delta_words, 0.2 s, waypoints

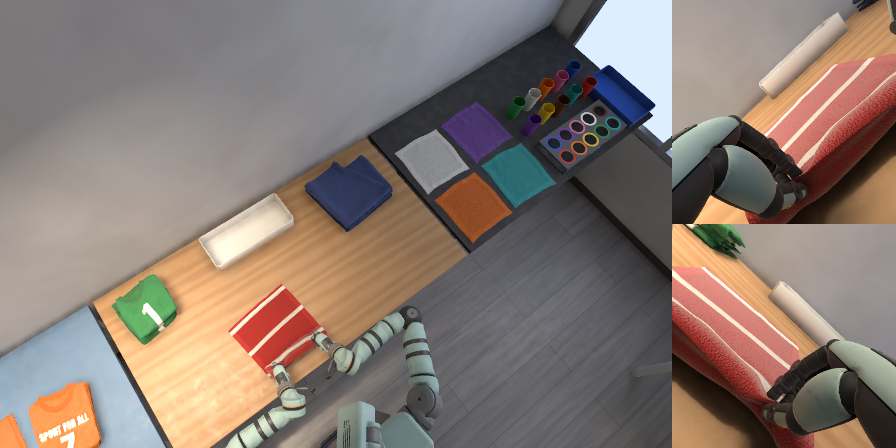R 26 1842 302, -26 95 17, -58 -29 76, 2, tips 13 33 104, 18 47 105, 3 48 105. L -105 1841 202, -8 95 30, 55 30 -78, 2, tips 13 -29 104, 18 -44 105, 4 -44 105. Base. Camera 2662, 5 92 39, 100 -5 0

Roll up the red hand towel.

R right 4 up 5 near 5 tipnear 3 ccw 1 tipright 3 close 2t500510497i499493497m500498499 L right 5 up 5 near 6 tipnear 3 cw 1 tipright 2 close 2t502480492i499513494m499508496
